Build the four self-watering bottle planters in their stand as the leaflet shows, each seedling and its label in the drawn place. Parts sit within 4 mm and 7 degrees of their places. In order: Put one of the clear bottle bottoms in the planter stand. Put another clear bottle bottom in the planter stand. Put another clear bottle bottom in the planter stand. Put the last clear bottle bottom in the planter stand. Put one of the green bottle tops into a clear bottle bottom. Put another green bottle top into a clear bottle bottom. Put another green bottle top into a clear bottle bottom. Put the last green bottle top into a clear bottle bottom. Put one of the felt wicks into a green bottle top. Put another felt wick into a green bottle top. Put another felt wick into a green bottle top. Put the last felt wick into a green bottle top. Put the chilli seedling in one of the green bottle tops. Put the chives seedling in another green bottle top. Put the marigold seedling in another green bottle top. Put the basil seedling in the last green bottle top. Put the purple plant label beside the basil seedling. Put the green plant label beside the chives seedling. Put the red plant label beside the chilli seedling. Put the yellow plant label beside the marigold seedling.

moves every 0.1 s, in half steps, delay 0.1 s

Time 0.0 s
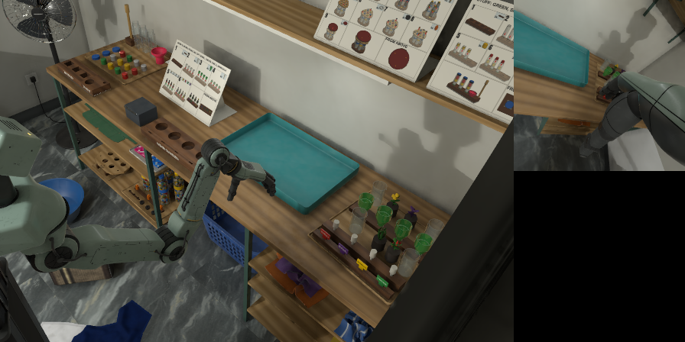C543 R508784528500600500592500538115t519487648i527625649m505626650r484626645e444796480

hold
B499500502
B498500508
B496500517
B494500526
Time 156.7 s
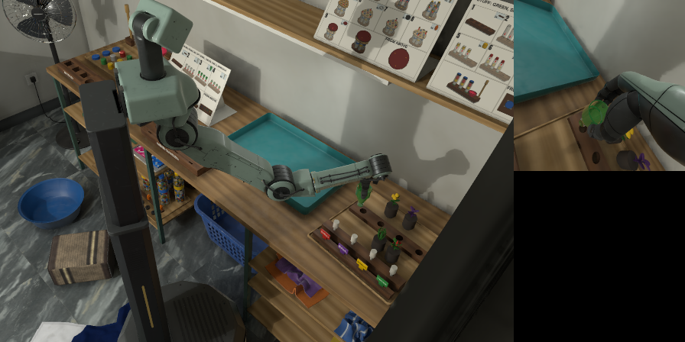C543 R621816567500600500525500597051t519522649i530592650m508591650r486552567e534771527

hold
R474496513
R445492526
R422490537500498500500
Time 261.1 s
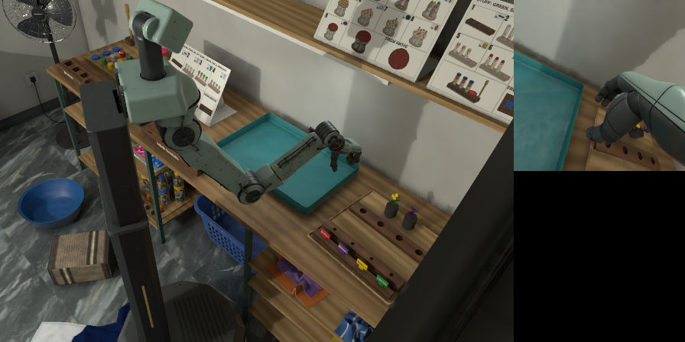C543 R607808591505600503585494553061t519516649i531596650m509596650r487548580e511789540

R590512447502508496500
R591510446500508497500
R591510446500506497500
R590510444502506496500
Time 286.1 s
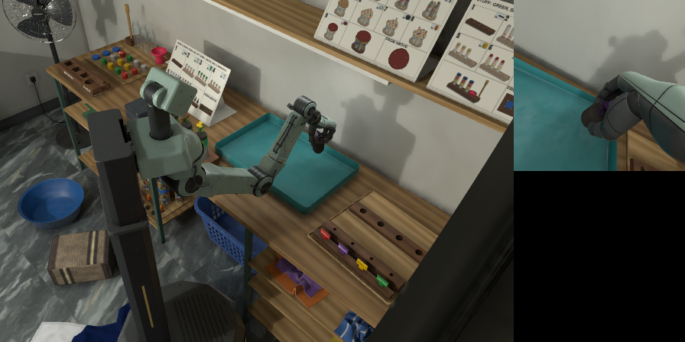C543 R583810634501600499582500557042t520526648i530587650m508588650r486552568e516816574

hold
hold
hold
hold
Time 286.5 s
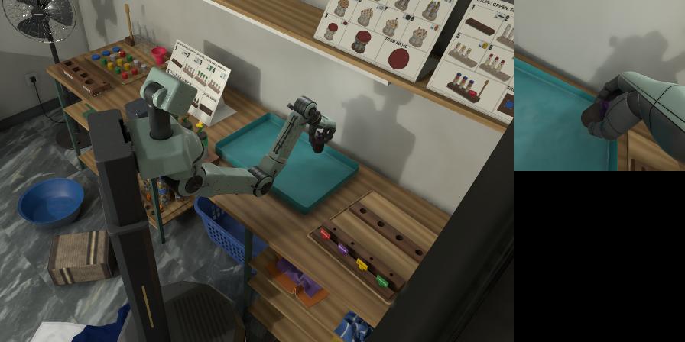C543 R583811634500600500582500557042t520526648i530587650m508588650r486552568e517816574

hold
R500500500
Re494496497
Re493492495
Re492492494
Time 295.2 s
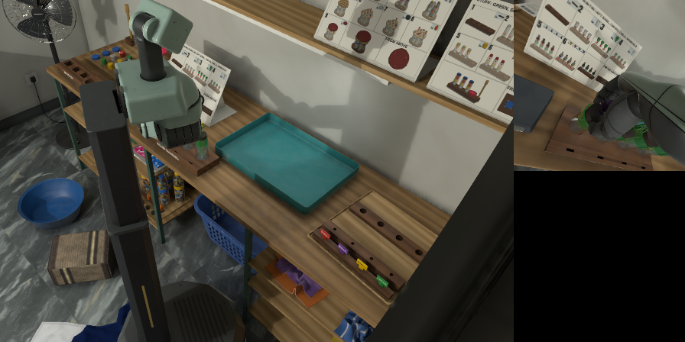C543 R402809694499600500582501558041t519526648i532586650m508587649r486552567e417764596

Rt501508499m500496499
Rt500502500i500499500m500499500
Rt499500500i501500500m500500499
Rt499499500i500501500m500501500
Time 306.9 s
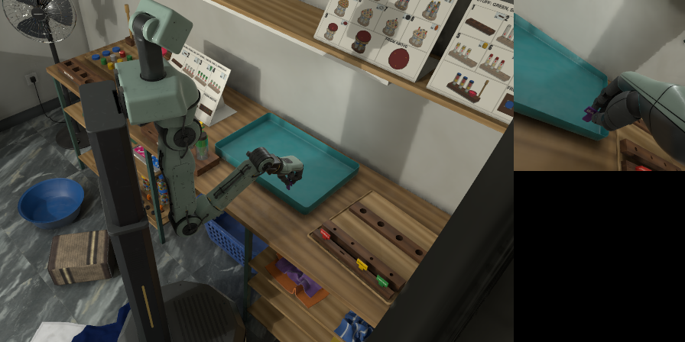C543 R545818584515598510579482559000t519546649i531565650m508566650r486551567e451810517

R435500577
R433496575504496499500
R432492577
R429488576501496499500
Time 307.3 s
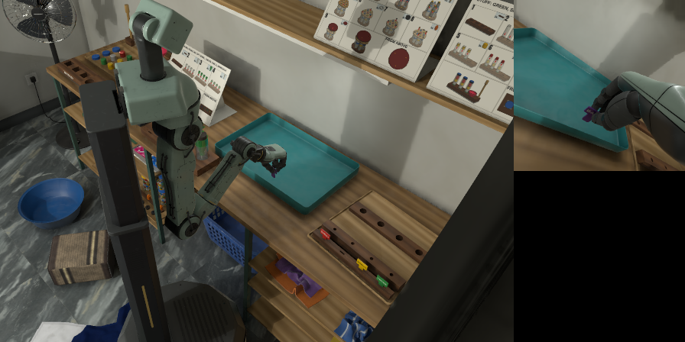C543 R529818601517598512577479560000t519546649i531565650m508566650r486551567e451810515

R428480575501494499500
R426476573503494500500
R426470571503494500500
R427464568503494500500
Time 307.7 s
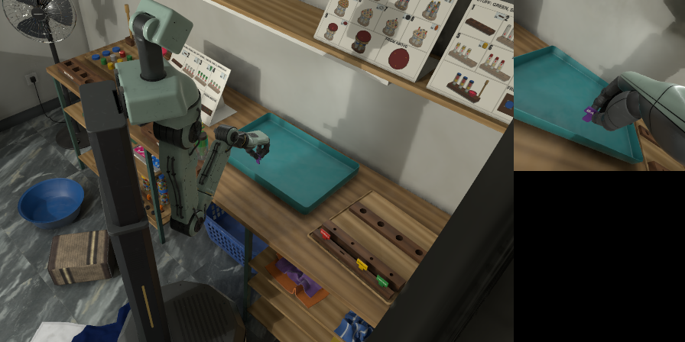C543 R513813617518597514575477562000t519546649i531565650m508566650r486551567e455810521

R425458564503494500500
R425456561501492499500
R424452556
R424450554501494501500
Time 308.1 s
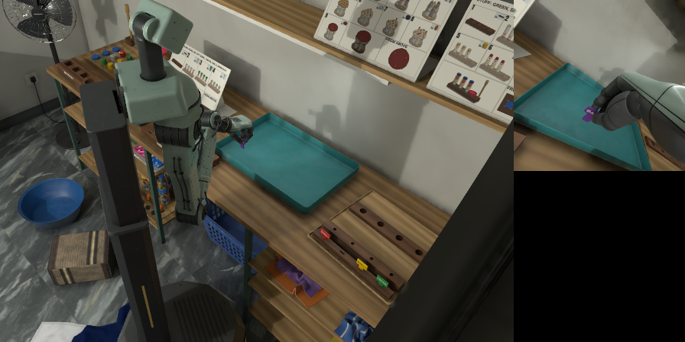C543 R496804631519597516572475565000t519546649i531565650m508566650r486551567e456809534

R423448552503494500500
R422446548
R420446544501496499500
R419446542t502510497i498494498
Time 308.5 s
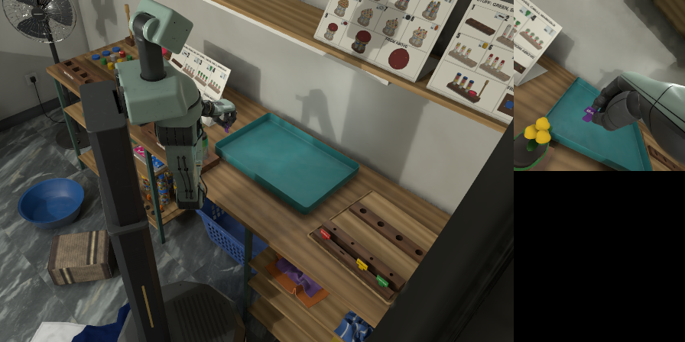C543 R478792642520596518570473567000t519546649i531565650m508566650r486551567e452805550

R416446536
R414446533503500500500
R411452530
R407458526501500499500
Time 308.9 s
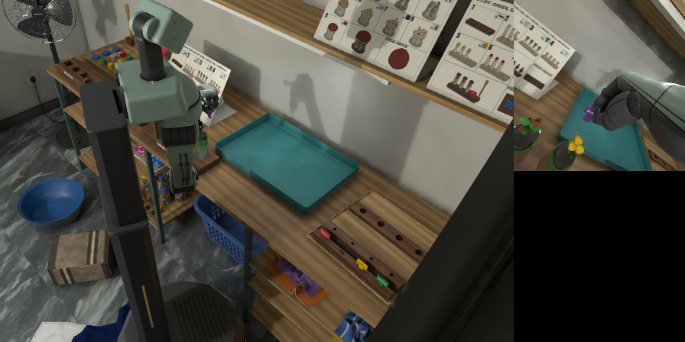C543 R462781650520596520569472567000t520546649i530564650m508566650r486551567e445800561

R401468523501502499500
R399480520501502499500
R396498517501502499500
R397516516
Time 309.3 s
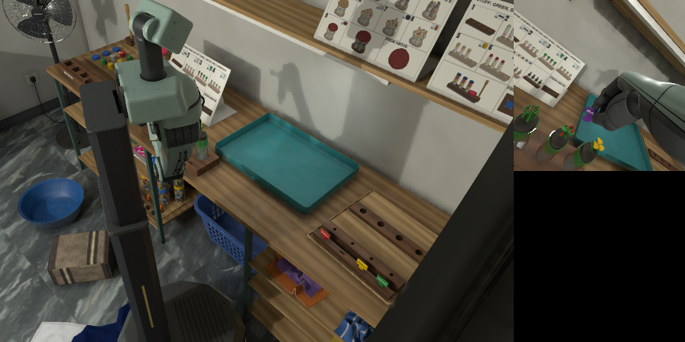C543 R437774655522595520570470565000t520546649i530564650m508565650r486551567e429793569

R403534516501500499500
R409548519
R417558522503498500500
R425568525
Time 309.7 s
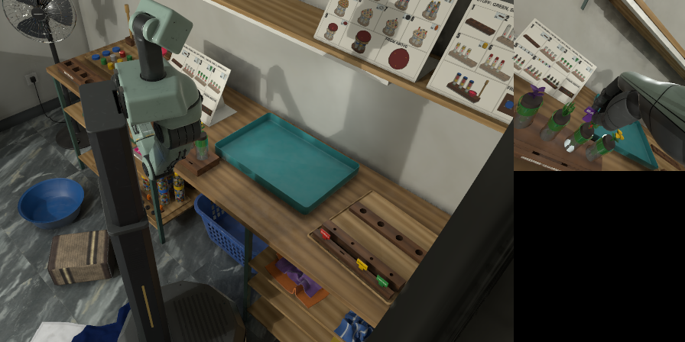C543 R415782659524595521569468564000t520546649i530564650m508565650r486551567e421791568

R432576530
R439580534503498500500
R448584538
R453586541
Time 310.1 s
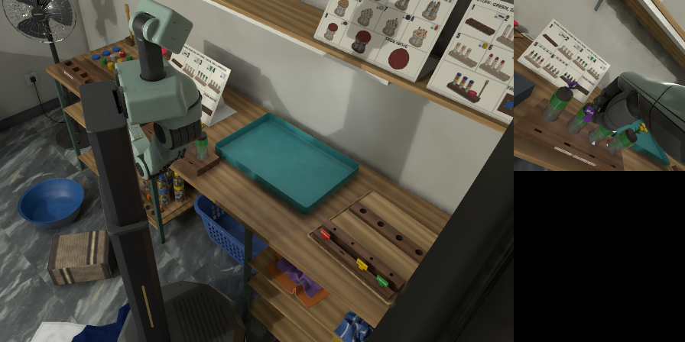C543 R400800666525594522569466565000t520546649i530564650m508565650r486551567e416789568

R457582542501498501500
R462580541501496501500
R469570534
R476556527501498501500
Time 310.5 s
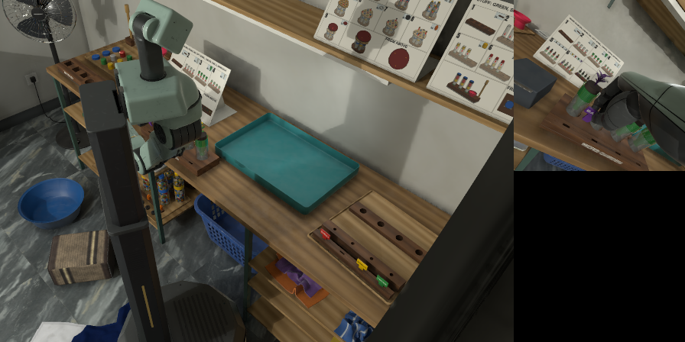C543 R391818675525594523568466565000t520546649i530564650m508565650r486551567e412784572

R487534518
R497512508
hold
hold
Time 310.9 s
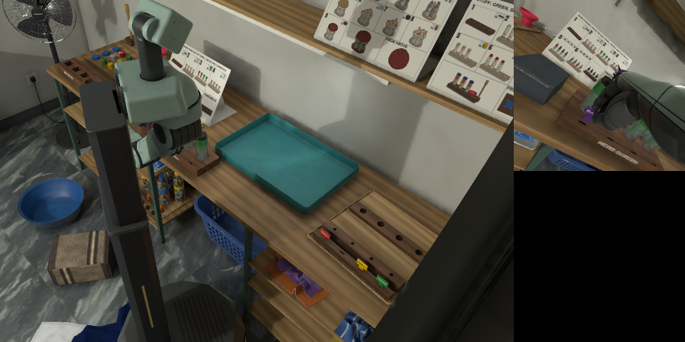C543 R388824678525594523568466565000t520546649i530564650m508565650r486551567e410781574

hold
hold
hold
R501506499
R503512500500498500500
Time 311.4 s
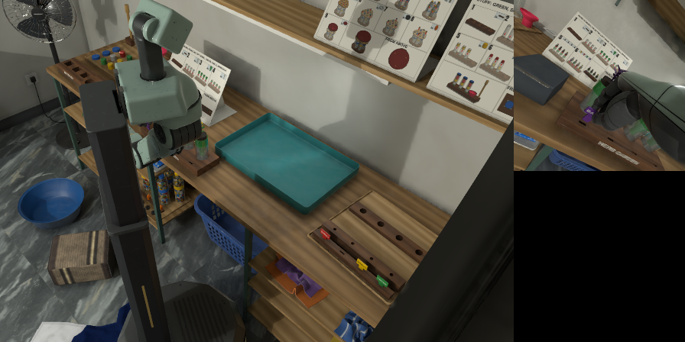C543 R388824678525594524568466565000t520546649i530564650m508565650r486551567e410782574

R503512500
R501510499
R500510500
R500510500
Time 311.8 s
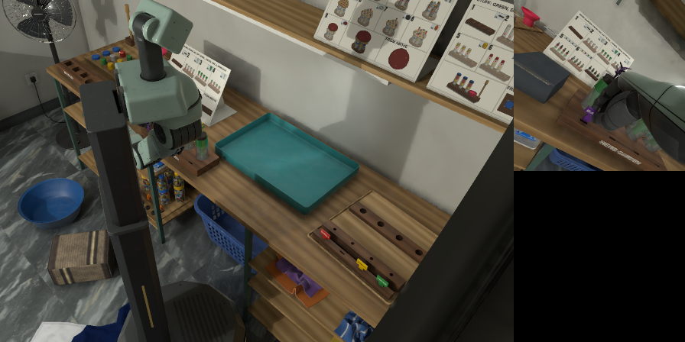C543 R389827678524594524567466566000t520546649i530564650m508565650r486551567e411782574

R500508500t501510497
R500508500
hold
hold
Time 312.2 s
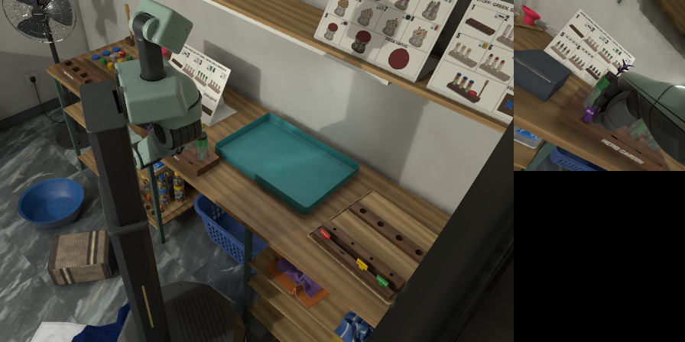C543 R389829678524594524567466566000t519546649i530564650m508565650r486551567e411782574

hold
R504504502
R508510506
R510514507
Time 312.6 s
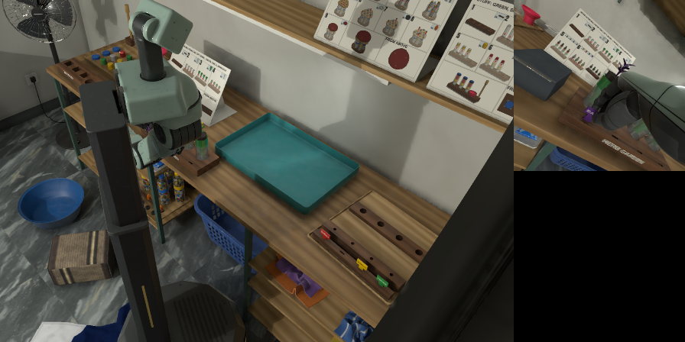C543 R390830679524594524567466566000t519546649i530564650m508565650r486551567e411782574

R507514507
R504514504
R503512503t501507498i499495498m500497498
Rt500502499i500498499m500499499
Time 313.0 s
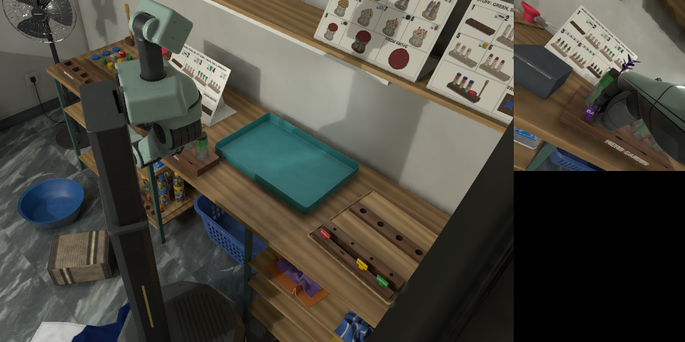C543 R391833680524594524567466566000t519546649i530565650m508566650r486551567e411782575

Rt500499500i500501500m500501500
hold
Rt500499500i500501500
Rt500499500i500501500m500501500
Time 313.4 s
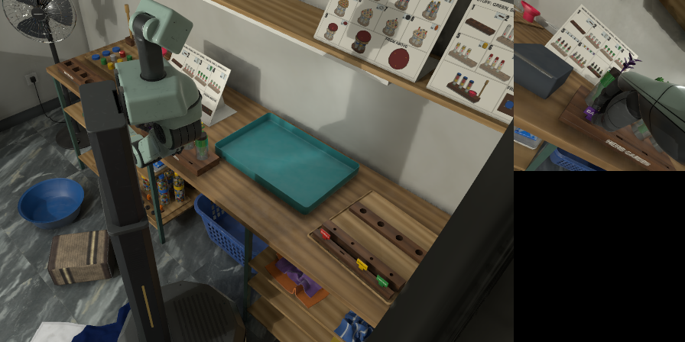C543 R391833680524594524567466566003t519544649i530566650m508567650r486551567e411782575

Rt500497500i500503500m500503500
Rt500495500i500506500m500505500r500499503
Rt500496500i500505500r500499506
Rt500499500i500503500m500502500r500499506
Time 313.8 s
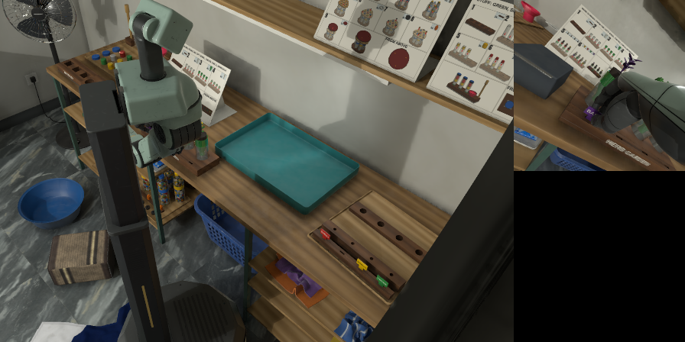C543 R391833680524594524567466566012t519540649i530571650m508571650r487551570e411782575

Rr500499507
Rr500499506
Rr500498505
Rr500499503
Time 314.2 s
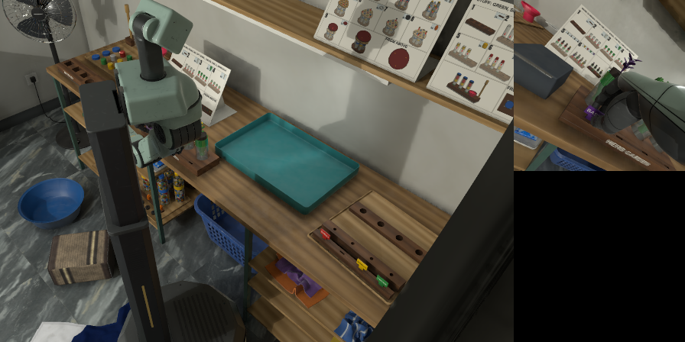C543 R391833680524594524567466566012t519541649i530572650m508572650r487549578e411782575

hold
R499496499t500499500i500501500m500501500
R492478491t500498500i500502500m500502500
R488458481
R489444461
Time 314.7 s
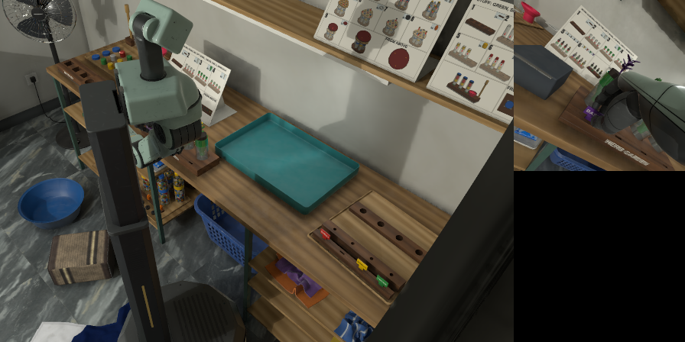C543 R389830679524594524567466566014t519540649i530573650m508573650r487548580e411783573

R492438444
R509432445499502501500
R532430455
R548430461
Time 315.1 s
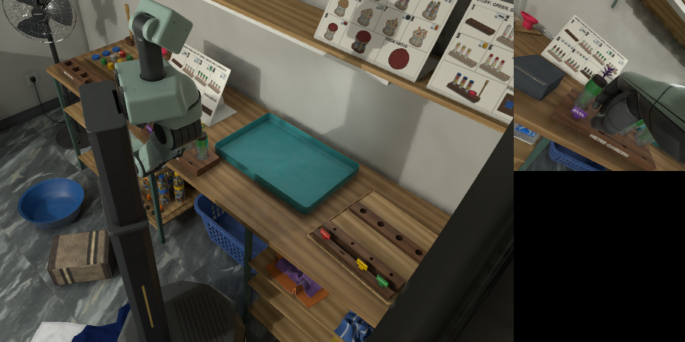C543 R390815668523594524568467566016t519539649i530574650m508574650r487548580e415789566

R562430464497502500500
R573430468
R580432469497504500500
R583438469
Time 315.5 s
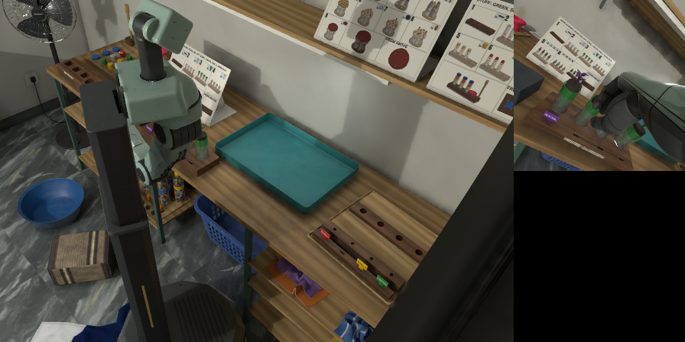C543 R405800660522595523568468566016t519539649i530574650m508574650r487548580e421794563

R588446468497504500500
R592454467
R596462466497504500500
R599470463497506500500
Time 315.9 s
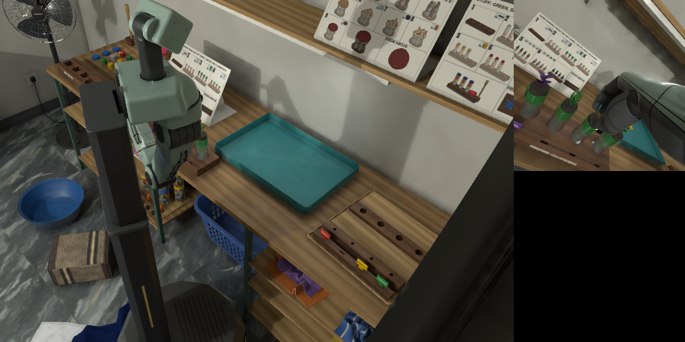C543 R424788653522595521570470565016t519539649i530574650m508574650r487548580e429798561

R601480462
R602488463500504500500
R602498463499506501500
R602506460497506500500
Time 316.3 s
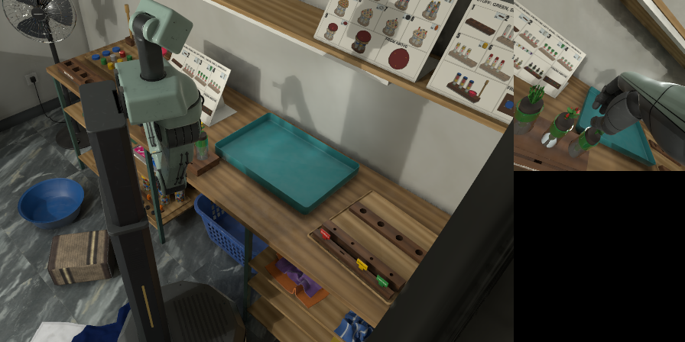C543 R447784645521596520572471563016t519539649i530574650m508574650r487548580e440802556

R599512460497504500500
R599516460497504500500
R598520459
R595524459500504500500
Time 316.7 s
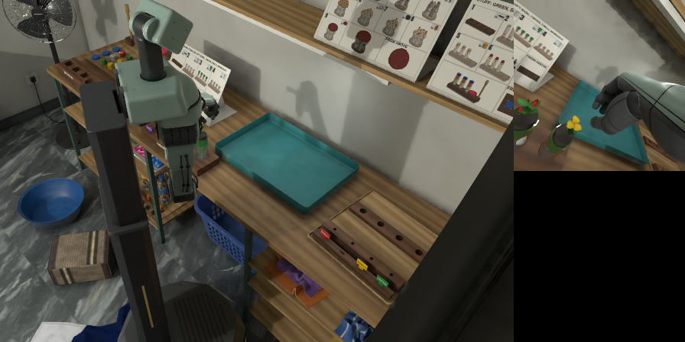C543 R469787636520596517574473561016t519539649i530574650m508574650r487548580e450806547

R594526457499504501500
R594528454
R592530453500502500500
R590532450500502500500
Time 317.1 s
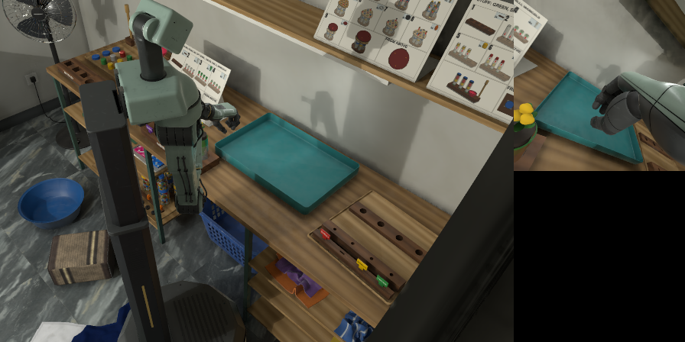C543 R488793627519597516575475561016t519539649i530574650m508574650r487548580e455808538

R588532448497502500500
R587530447
R583528445500502500500
R580528442500502500500
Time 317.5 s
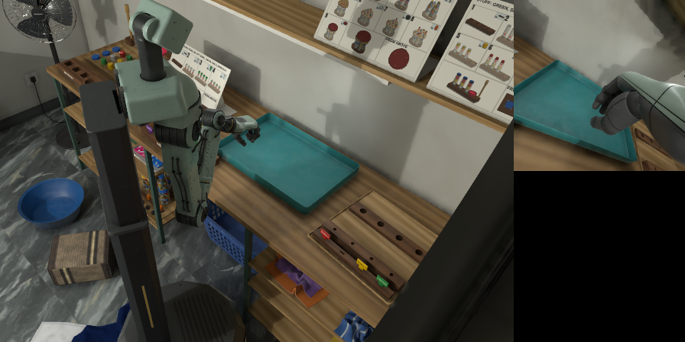C543 R510800614518597515576477560016t519539649i530574650m508574650r487548580e456810524

R576526441
R575526439499500499500
R573524438497500500500
R567522440
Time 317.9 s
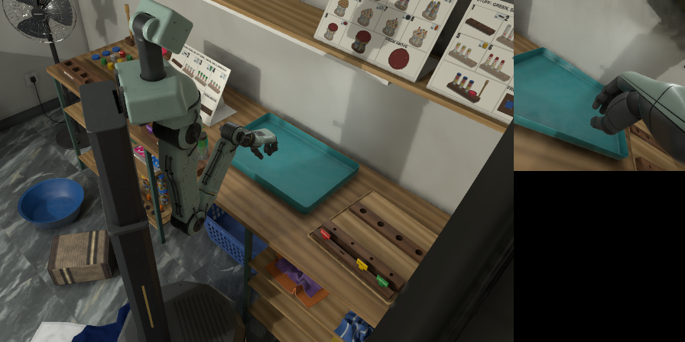C543 R527806601517598514576478561016t519539649i530574650m508574650r487548580e454810519

R544514462
hold
R500500500
R499500501500500500500
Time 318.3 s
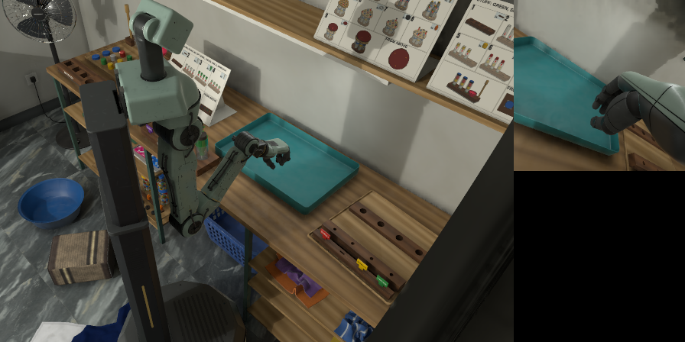C543 R535809594517598514576478561016t519539649i530574650m508574650r487548580e453810518

hold
hold
R531508472
R559518443499498501500
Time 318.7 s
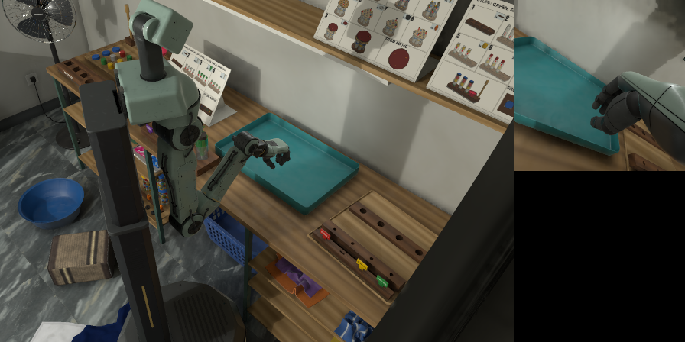C543 R536809594517598514576478561016t519539649i530574650m508574650r487548580e453810518

R569520428
R570518425499498501500
R567518422
R567518419497500500500
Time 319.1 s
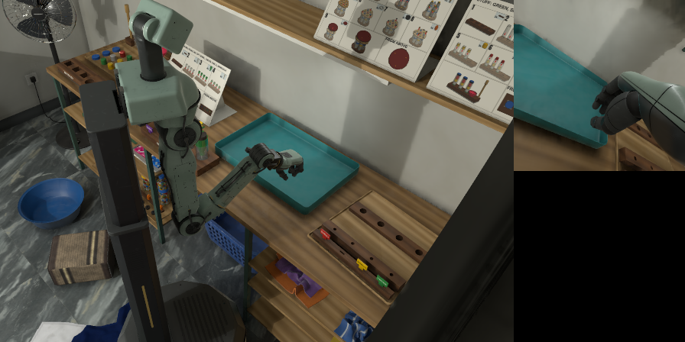C543 R549813580515598514576480562016t519539649i530574650m508574650r487548580e456810519

R567516419496498501500
R567514416
R566514415
R563512415497500503500
